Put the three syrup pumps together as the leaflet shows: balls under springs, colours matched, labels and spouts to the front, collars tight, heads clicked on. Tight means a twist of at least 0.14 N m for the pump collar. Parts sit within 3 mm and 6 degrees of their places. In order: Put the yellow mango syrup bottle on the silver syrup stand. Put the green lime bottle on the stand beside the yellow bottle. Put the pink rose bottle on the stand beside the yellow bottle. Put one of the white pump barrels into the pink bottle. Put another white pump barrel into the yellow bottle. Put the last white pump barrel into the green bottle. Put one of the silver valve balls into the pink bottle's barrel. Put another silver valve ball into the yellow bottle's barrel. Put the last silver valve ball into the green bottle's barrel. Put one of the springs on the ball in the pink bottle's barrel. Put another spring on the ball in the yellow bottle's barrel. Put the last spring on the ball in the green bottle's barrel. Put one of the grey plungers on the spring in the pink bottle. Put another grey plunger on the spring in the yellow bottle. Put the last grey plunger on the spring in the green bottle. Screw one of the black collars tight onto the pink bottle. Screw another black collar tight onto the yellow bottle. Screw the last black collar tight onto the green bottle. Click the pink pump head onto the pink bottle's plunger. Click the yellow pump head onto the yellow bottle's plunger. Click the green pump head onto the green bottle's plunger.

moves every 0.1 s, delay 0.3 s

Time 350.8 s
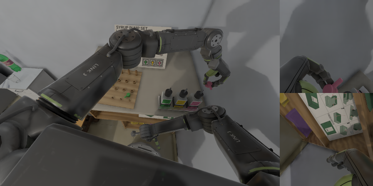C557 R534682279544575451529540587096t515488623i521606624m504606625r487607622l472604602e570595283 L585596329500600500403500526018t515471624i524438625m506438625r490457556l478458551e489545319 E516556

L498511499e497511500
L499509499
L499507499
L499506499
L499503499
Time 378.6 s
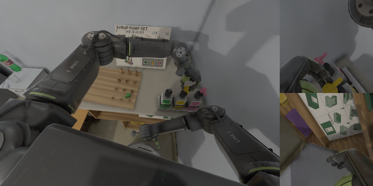C557 R534682279544575451529540587096t515488623i521606624m504606625r487607622l472604602e570595283 L562608331500600496402501521020t515471625i524436625m506436625r490458561l479460555e465550328 E516556

L501498498t500499500i500501500m500501500
L501498498t500501500i500499500m500499500
L500497498t500503500i500496500m500496500
L500496498t500505500i500494500m500494500
L500494499t500510499i500490500m500490500r500500502l500500502
L501487499501499500500i500493500
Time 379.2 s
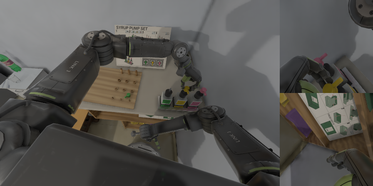C557 R534682279544575451529540587096t515488623i521606624m504606625r487607622l472604602e570595283 L562608331500600496402501521021t515472625i524435625m506436625r490458561l479460555e465550328 E516556

L506480498501496500500t500505500
L522478496501490500500r500500502l500500502
L539481494501484500500
L545490493502482501500
L542500493502483501500r500501501l500501501e539499484
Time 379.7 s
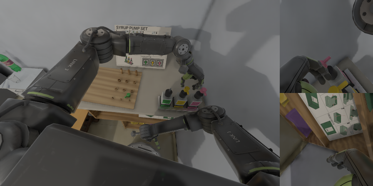C557 R534682279544575451529540587096t515488623i521606624m504606625r487607622l472604602e570595283 L564603331500600497402501519041t515482624i524425625m506425625r490458563l478460557e466547328 E516556

L526509496502489500500e525514490
L510514498501494500500r500501501e510520496
L500509500r500501501l501500501e502514500
hold
hold
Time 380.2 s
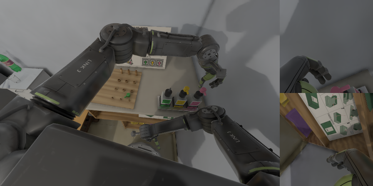C557 R534682280544575451529540587096t515488623i521606624m504606625r487607622l472604602e569595283 L583600328500600499400500491042t515482625i524425625m506425625r490459565l478461559e483543322 E516556

hold
L500499499
hold
L499502499t500494500i500504500m500505500
L499506499
